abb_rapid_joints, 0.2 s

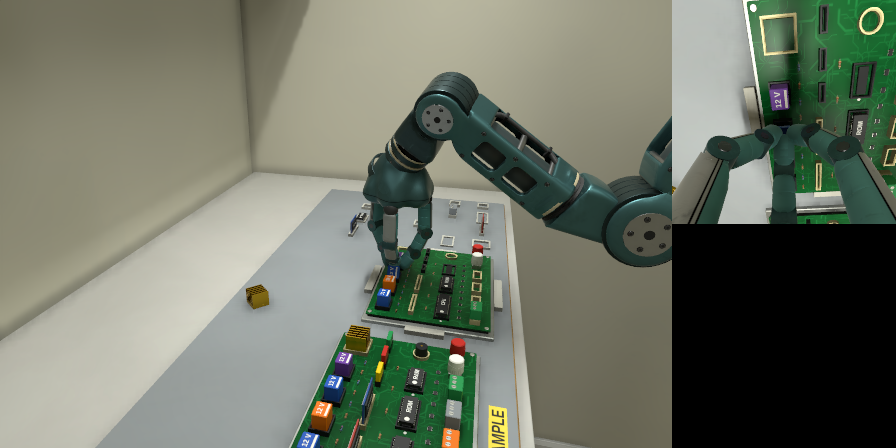R joints 14 17 109 -22 -91 -152, 482 -144 56, 1 0 -100, -64 76 0, 0, tips 0 -11 154, 10 6 154, 0 0 150. Torso joints 672. Base. Camera 560 524 388, 1 -92 -38, -100 -1 0
MoveAbsJ [14.1,17.2,108.6,-22.1,-91.2,-151.6], vmax, fine, tool0;
g_MoveTo 0.0;
Set_thumb [0.0,-10.8,154.3];
Set_index [10.3,6.0,154.2];
Set_middle [0.4,-0.2,149.5];
Set_torso [672.4];
Set_base [0.0,0.0,0.0];

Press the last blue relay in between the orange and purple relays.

MoveAbsJ [14.1,16.0,106.2,-22.1,-88.4,-150.4], vmax, fine, tool0;
Set_thumb [0.0,0.2,149.0];
Set_index [-0.8,-1.1,147.7];
Set_middle [4.8,-2.9,147.9];
